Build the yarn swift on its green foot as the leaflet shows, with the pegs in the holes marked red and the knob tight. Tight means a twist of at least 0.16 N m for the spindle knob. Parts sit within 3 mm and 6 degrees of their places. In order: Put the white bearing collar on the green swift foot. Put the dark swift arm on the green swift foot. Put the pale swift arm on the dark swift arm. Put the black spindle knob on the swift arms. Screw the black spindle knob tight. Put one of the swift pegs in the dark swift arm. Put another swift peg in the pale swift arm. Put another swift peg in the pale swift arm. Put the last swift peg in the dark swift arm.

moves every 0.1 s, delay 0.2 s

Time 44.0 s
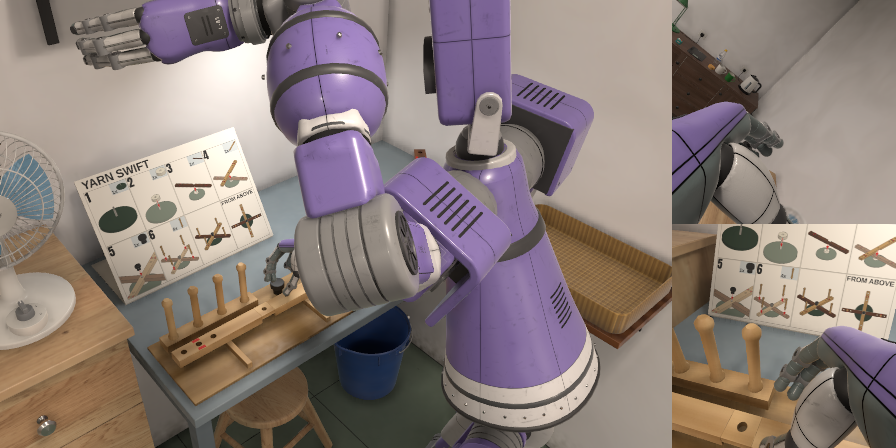C535 R470729523461587469437500577044t515517624i524577626m507576625r490540566e578706524 L442556435424520562562494578096t515512623i521394624m504394625r487393622e506586364

hold
hold
R500503500
R501508500
R501515500
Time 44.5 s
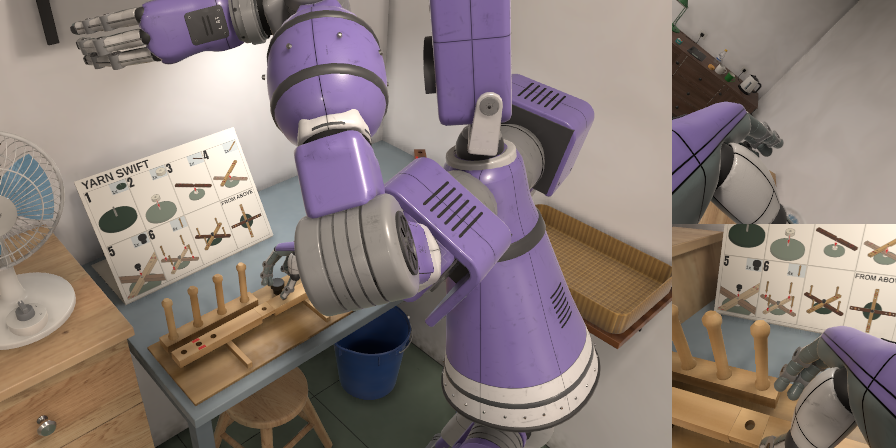C535 R469730522462587468436500576044t515517624i524577626m507576625r490540566e577706524 L442556435424520562562494578096t515512623i521394624m504394625r487393622e506586364

R500519500
R500521500
R500520500
R500515500e503500501
R500509500t500503500i500496500m500497500
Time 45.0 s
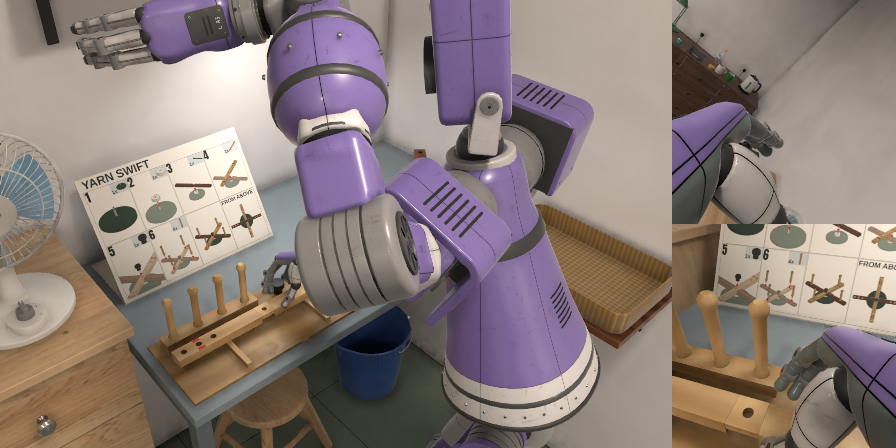C535 R469738522462587468436500576044t515517624i524577626m507576625r490540566e579706522 L442556435424520562562494578096t515512623i521394624m504394625r487393622e506586364

R500504501t500505500i500494500m500495500
Rt500505500i500494500m500495500
Rt500505500i500494500m500495500
Rt500504500i500494500m500495500
Rt500504500i500498500m500495500
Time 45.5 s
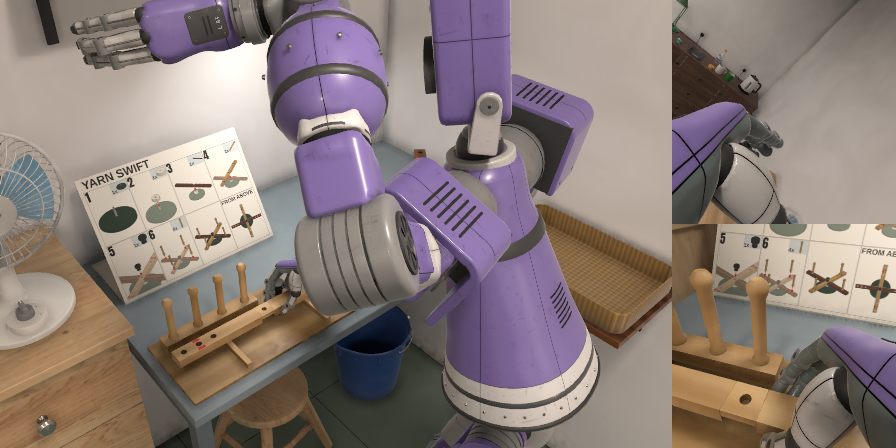C535 R469742522462587468436500576035t515521625i524571626m507572625r490540566e579706523 L442556435424520562562494578096t515512623i521394624m504394625r487393622e506586364

Rt500505499i499496499m500498499
Rt501515496i499492497m499494497r500501498
Rt502524493i498487497m499490496r500500497
Rt502526492i498486496m499489496r500500497
R500497500t503526492m500488496r500500497
R501492500i499486496r500500497
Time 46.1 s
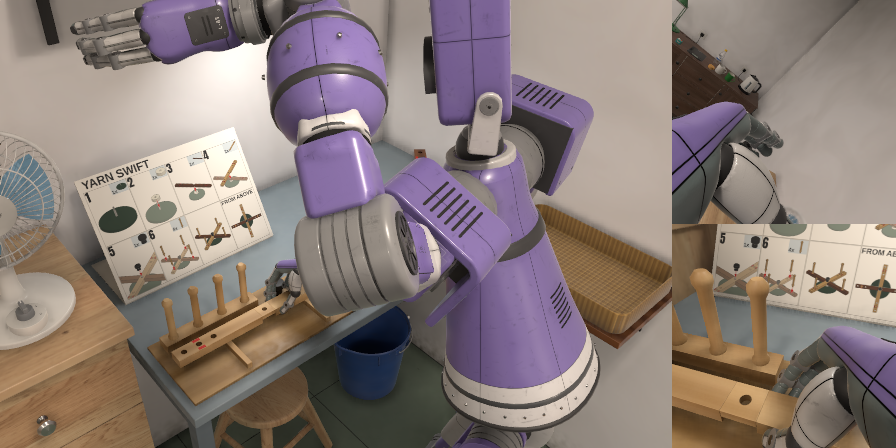C535 R469742522462587468436500576029t515524624i524568626m506568625r490540563e579706523 L442556435424520562562494578096t515512623i521394624m504394625r487393622e506586364

R502484502t503526492r500500497
R505478505r500501497
R509470510
R514465516r500501497
R519464522
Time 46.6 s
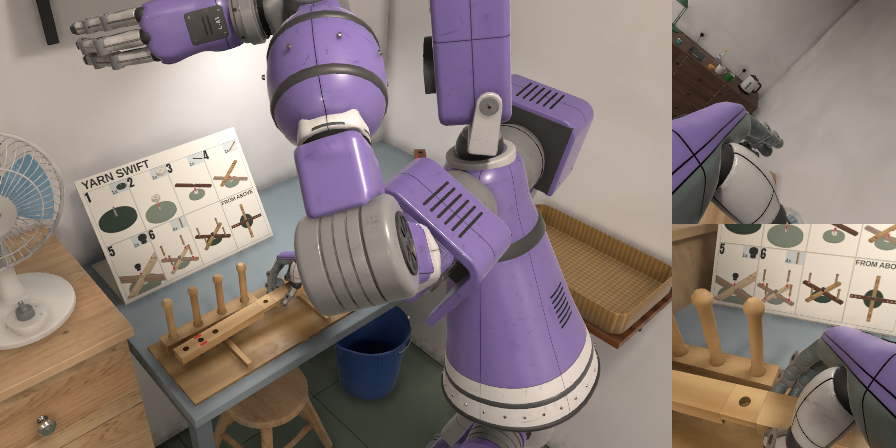C535 R471735524462587468436500577028t515524624i524567626m507568625r490541559e580706524 L442556435424520562562494578096t515512623i521394624m504394625r487393622e506586364

R525466527e519490527
R531470533r500501499e527487531
R534476537
R537482540500500500500
R536485540
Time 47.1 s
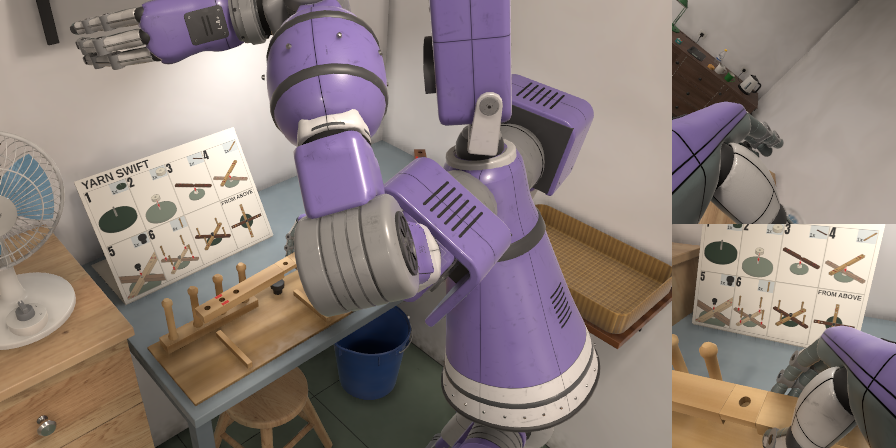C535 R481720535462587468436500577028t515524624i524567626m507568625r490542556e588702535 L442556434424520562562494578096t515512623i521394624m504394625r487393622e506586364

R538488541
R538490541
R539492543500501500500
R539494543500503501500e543466515
R540496542500505501500e541466510
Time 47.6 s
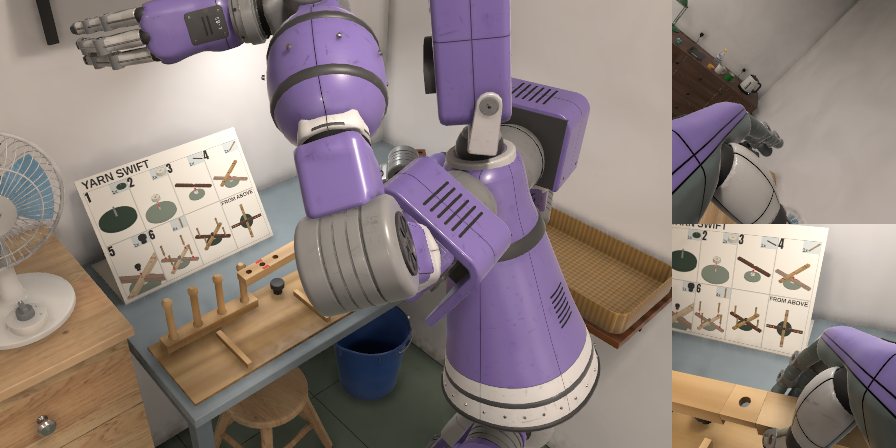C535 R502712557462587468436500577028t515524624i524567626m507568625r490543556e608691547 L442556435424520562562494578096t515512623i521394624m504394625r487393622e506586364

R539497541500506500500e536470504
R539498541500508500500
R539499541500510500500
R539501540499511501500
R540502541499512501500
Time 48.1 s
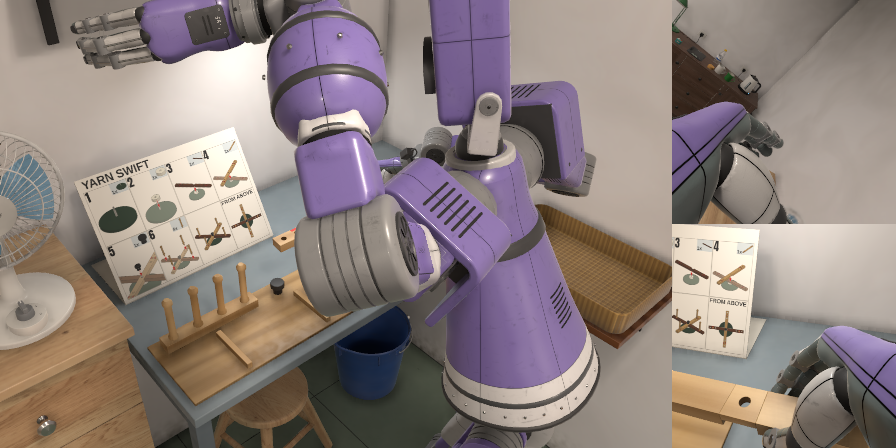C535 R520710577458586472443499582028t515524624i524567626m507568625r490543556e627675551 L442556435424520562562494578096t515512623i521394624m504394625r487393622e506587364

R540503541500512500500
R539504541500513500500
R539505541500513501500
R539506540500513501500t504526491r500501500
R539508539500513500500
